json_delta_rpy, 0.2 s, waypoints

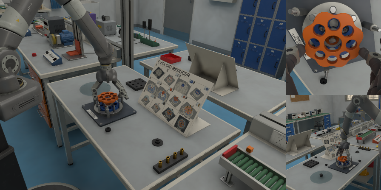R 502 -160 102, 4 2 -100, 69 -73 2, 111, tips 0 -70 176, 30 100 175, 0 64 178, -30 100 175. Base. Camera -371 -853 722, 77 41 -48, 48 -88 2

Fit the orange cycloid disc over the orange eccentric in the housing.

{"arm": {"position": {"x": -1.3, "y": 0.5, "z": -4.3}, "rotation": {"roll": 0.1, "pitch": -0.3, "yaw": -0.3}, "grip": 0.63, "thumb": {"thumb_x": 0.0, "thumb_y": 18.1, "thumb_z": 1.0}, "index": {"index_x": 0.0, "index_y": -0.1, "index_z": 0.1}, "middle": {"middle_x": 0.0, "middle_y": -28.3, "middle_z": -1.1}, "ring": {"ring_x": 0.0, "ring_y": -0.4, "ring_z": 0.2}}}
